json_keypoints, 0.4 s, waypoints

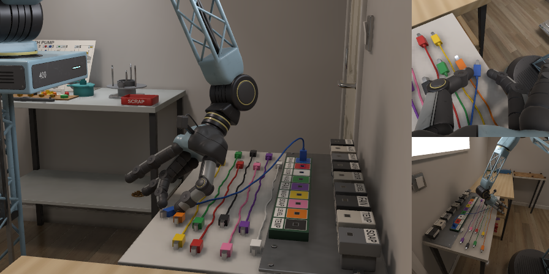R 554 -274 24, -37 -57 -73, -82 57 -3, 28, tips 0 -27 176, 30 124 157, 0 25 178, -30 125 157. Base. Camera 799 -1277 394, -17 96 -22, 98 17 0
{"arm": {"points": [598.6, -205.1, 112.3, 573.9, -287.4, 25.1, 534.5, -259.9, 23.6], "thumb": [0.0, -26.7, 175.7], "index": [30.3, 124.3, 157.3], "middle": [0.0, 24.6, 178.4], "ring": [-30.3, 125.1, 156.6]}, "base": [0.0, 0.0, 0.000]}

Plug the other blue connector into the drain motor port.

{"arm": {"points": [597.7, -205.6, 105.7, 572.3, -287.2, 18.1, 532.3, -259.4, 17.3], "thumb": [0.0, -26.8, 176.4], "index": [30.3, 124.3, 157.5], "middle": [0.0, 24.5, 178.4], "ring": [-30.3, 125.6, 156.2]}}
